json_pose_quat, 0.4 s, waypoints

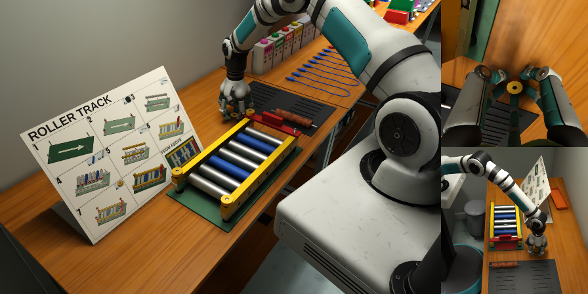R 688 -184 11, 0 0 -100, 96 -28 0, 43, tips 0 -29 146, 28 -9 147, 17 23 147, -18 24 147, -27 -9 146. Base. Camera -41 501 662, 60 -50 -63, -65 -76 -1
{"arm": {"position": [0.688, -0.184, 0.011], "rotation": [0.001, -0.801, -0.598, 0.000], "gripper": 0.043, "thumb": [0.000, -0.029, 0.146], "index": [0.028, -0.009, 0.147], "middle": [0.017, 0.023, 0.147], "ring": [-0.018, 0.024, 0.147], "little": [-0.027, -0.009, 0.146]}, "base": [0.000, 0.000, 0.000]}

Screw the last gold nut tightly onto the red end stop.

{"arm": {"position": [0.688, -0.184, 0.010], "gripper": 0.030, "thumb": [0.000, -0.023, 0.146], "index": [0.021, -0.007, 0.147], "middle": [0.013, 0.018, 0.147], "ring": [-0.013, 0.018, 0.147], "little": [-0.022, -0.007, 0.146]}}
